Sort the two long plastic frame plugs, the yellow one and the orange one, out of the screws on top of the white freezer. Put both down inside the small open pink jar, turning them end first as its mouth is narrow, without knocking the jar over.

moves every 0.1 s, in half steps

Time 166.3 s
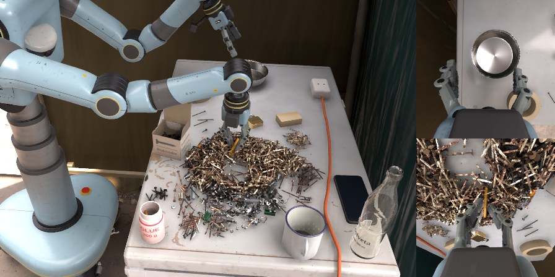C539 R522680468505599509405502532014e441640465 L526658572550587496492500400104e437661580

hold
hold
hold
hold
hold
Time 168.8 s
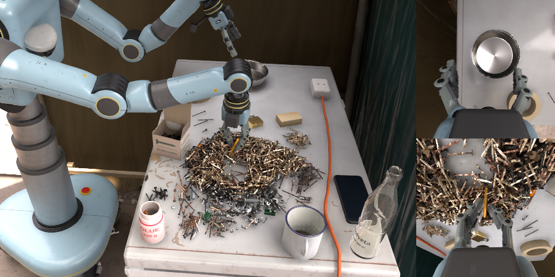C539 R522680468505599509405502533014e441640465 L526658572550587496492500400104e437661580

hold
hold
hold
hold
hold
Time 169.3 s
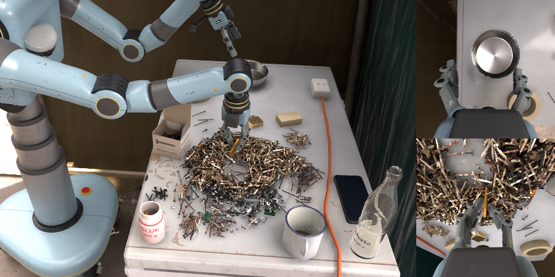C539 R522680468505599509405502533014e441640465 L526658572550587496492500400104e437661580

hold
hold
hold
R500506502500502502500
R501502506500504502500
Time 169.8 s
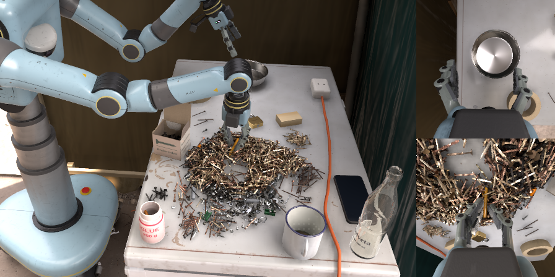C539 R522680468505600508406502533014e441639465 L526658572550587496492500400104e437661580

R501504510
R503504514
R504506517496500502500 L500498500
R504508519490500503500
R504508519 L500500500
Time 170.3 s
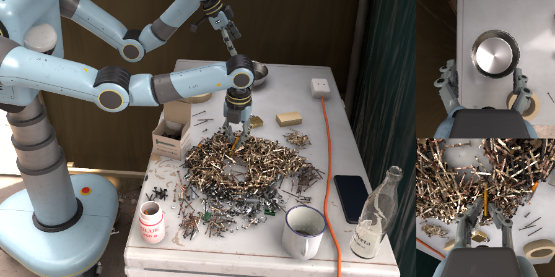C539 R523680471503600504406502534014e442636468 L526658572550587496492500400104e437661580

R503510514
R501510508
R501512506
hold
R499510506
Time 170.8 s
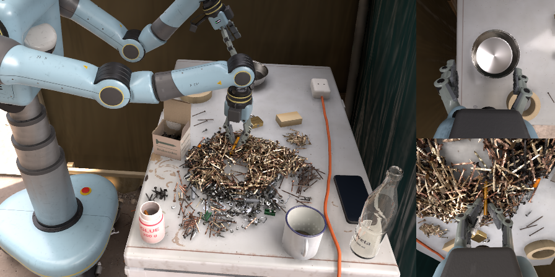C539 R523680472503600503406502535014e443634469 L526658572550587496492500400104e437661579

hold
hold
hold
hold
hold
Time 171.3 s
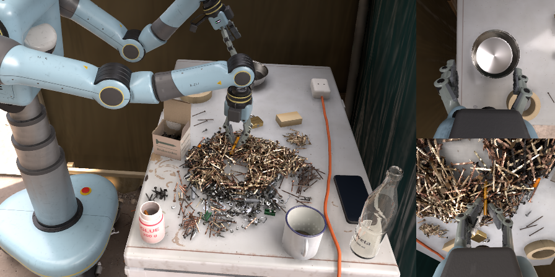C539 R523680472503600503406502535014e443635469 L526658572550587496492500400104e437661579

hold
hold
hold
hold
hold
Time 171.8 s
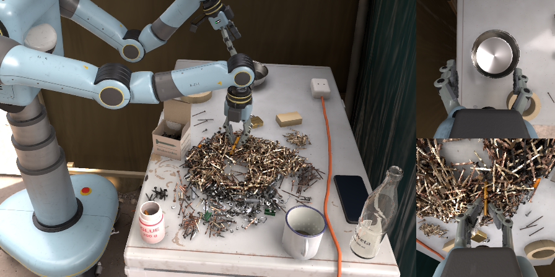C539 R523680472503600503406502535014e443635469 L526658572550587496492500400104e437661579

hold
hold
hold
hold
hold
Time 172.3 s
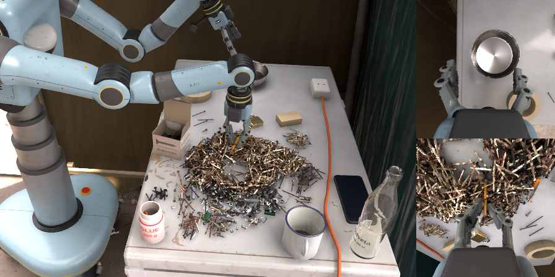C539 R523680472503600503406502535014e443635469 L526658572550587496492500400104e437661579

hold
hold
hold
hold
hold
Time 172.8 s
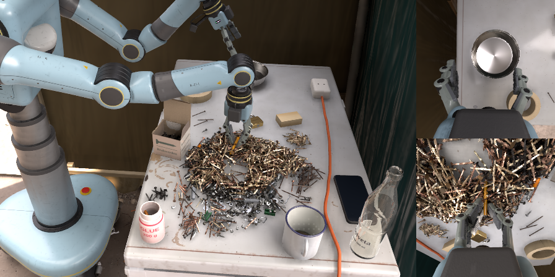C539 R523680472503600503406502535014e443635469 L526658572550587496492500400104e437661579

hold
hold
hold
hold
hold
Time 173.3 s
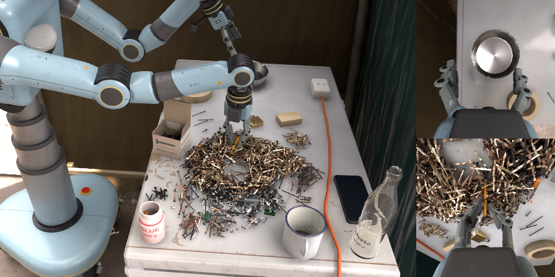C539 R523680472503600503406502535014e443635469 L526658572550587496492500400104e437661579

hold
hold
hold
hold
hold
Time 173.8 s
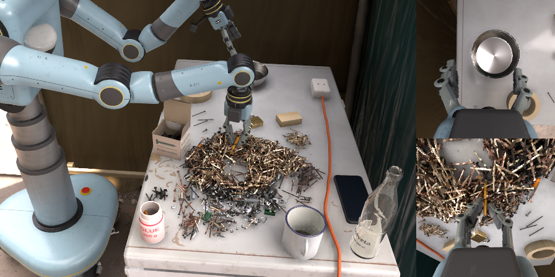C539 R523680472503600503406502535014e443635469 L526658572550587496492500400104e437661579

hold
hold
hold
hold
hold
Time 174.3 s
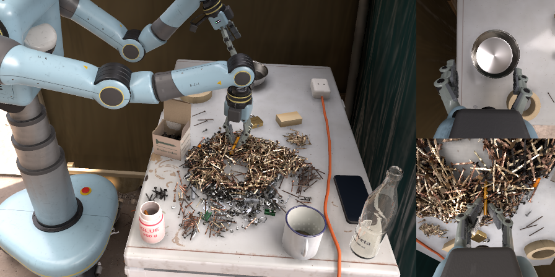C539 R523680472503600503406502535014e443635469 L526658572550587496492500400104e437661579

hold
hold
hold
hold
hold
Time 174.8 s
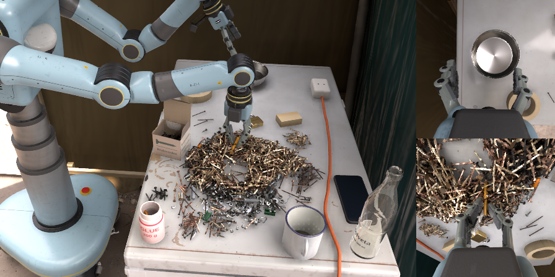C539 R523680472503600503406502535014e443635469 L526658572550587496492500400104e437661579

hold
hold
hold
hold
hold
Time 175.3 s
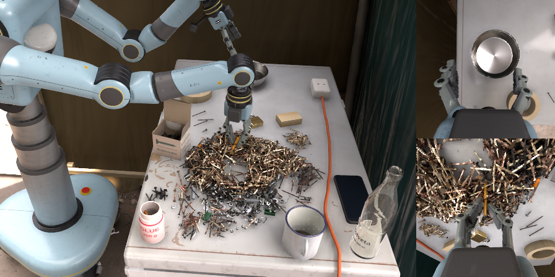C539 R523680472503600503406502535014e443635469 L526658572550587496492500400104e437661579

hold
hold
hold
hold
hold
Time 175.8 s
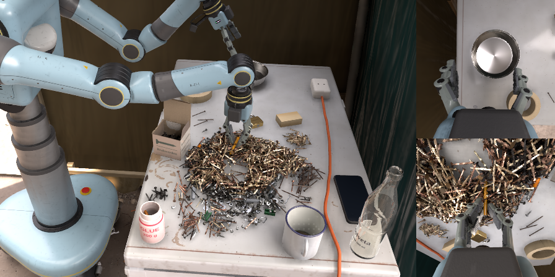C539 R523680472503600503406502535014e443635469 L526658572550587496492500400104e437661579

hold
hold
hold
hold
hold
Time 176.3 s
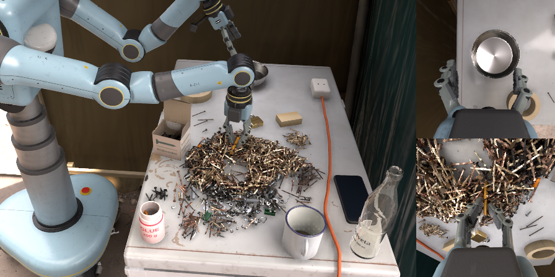C539 R523680472503600503406502535014e443635469 L526658572550587496492500400104e437661579

hold
R500510504500500502491
R500508504500500502491
R499508506502500500491
R499510506502498500494
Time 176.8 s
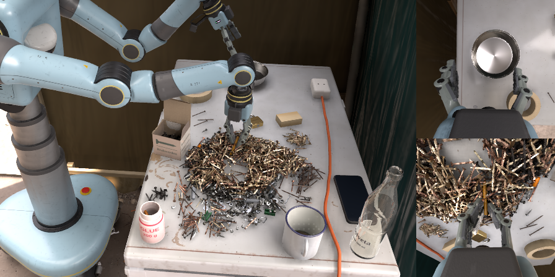C539 R523680473503600503406502535008e443634469 L526658572550587496492500400104e437661579

R500510504
hold
hold
hold
hold
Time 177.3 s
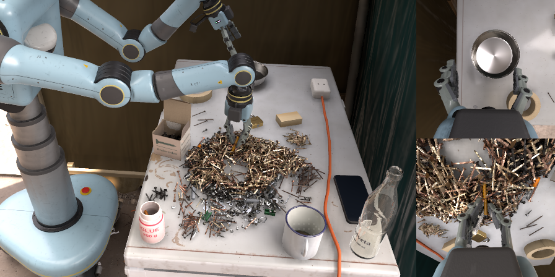C539 R524680473503600503406502534008e443634469 L526658572550587496492500400104e437661579

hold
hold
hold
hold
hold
